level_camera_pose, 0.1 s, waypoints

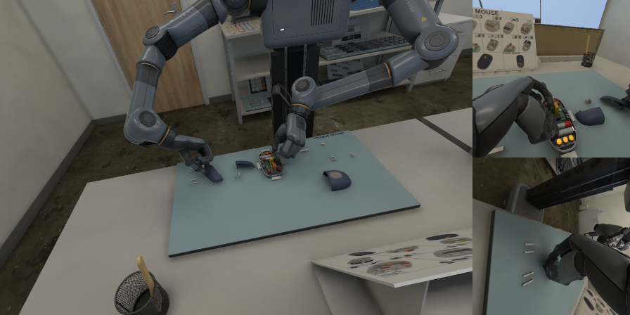R -166 468 521, 33 81 -48, 67 15 72, 0, tips 19 50 119, 25 63 125, 6 43 75, -13 40 66. L 57 458 553, -63 76 -15, -18 4 98, 6, tips 17 -30 107, 25 -62 109, 6 -44 75, -13 -40 66. Base. Camera 1259, -9 63 77, 99 14 0
R458617380533581452567515572000t500500500i500500500m500500500r500500500 L514614388437576485482504598006t500500500i500500500m500500500r500500500 B500500500

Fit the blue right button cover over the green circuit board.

R458616380534582453567514573000t502508496i499492497m500501499r500500499 L514614388437576486483503598006t500501500
